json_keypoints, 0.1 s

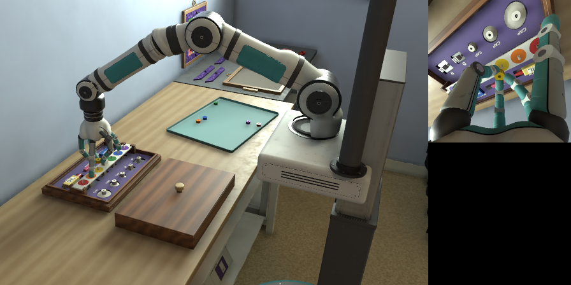R 727 125 91, -1 -1 -100, 100 8 -1, 16, tips 0 -15 146, 99 -32 141, 9 13 146, -10 13 146, -90 -29 144. Base. Camera -76 1198 866, 30 -83 -48, -93 -37 4
{"arm": {"points": [727.2, 125.4, 211.4, 708.8, 123.2, 91.5, 744.2, 126.1, 91.3], "thumb": [0.0, -15.1, 146.3], "index": [98.9, -32.3, 140.7], "middle": [9.2, 12.8, 146.0], "ring": [-9.9, 13.2, 146.3], "little": [-89.6, -28.9, 144.5]}, "base": [0.0, 0.0, 0.000]}

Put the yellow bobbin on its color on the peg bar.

{"arm": {"points": [728.2, 131.0, 203.1, 718.0, 129.7, 83.1, 738.7, 131.6, 83.1], "thumb": [0.0, -5.1, 140.3], "index": [99.4, -32.5, 140.3], "middle": [4.2, 5.9, 141.5], "ring": [-4.0, 5.2, 141.4], "little": [-89.7, -28.8, 144.4]}}
